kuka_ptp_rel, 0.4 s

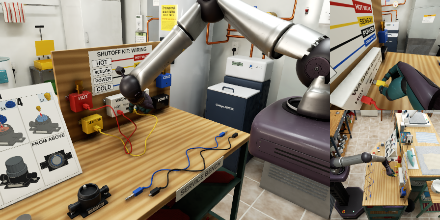R joints 5 69 36 84 75 -72 7, 681 44 98, 63 -3 -78, -4 -100 0, 3, tips 16 34 124, 16 59 125, 7 45 63, -10 43 56, -22 42 51. Torso joints 824. Base. Camera -41 624 467, 64 -68 -37, -72 -69 2

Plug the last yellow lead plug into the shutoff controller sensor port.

GRIP(0.0)
SET_thumb({thumb_x 0.0, thumb_y -7.7, thumb_z 2.9})
SET_index({index_x -0.7, index_y 7.1, index_z 3.2})
SET_middle({middle_x 0.0, middle_y 0.0, middle_z 1.2})
SET_ring({ring_x 0.1, ring_y -0.2, ring_z 1.2})
SET_little({little_x 0.3, little_y 0.1, little_z 0.3})
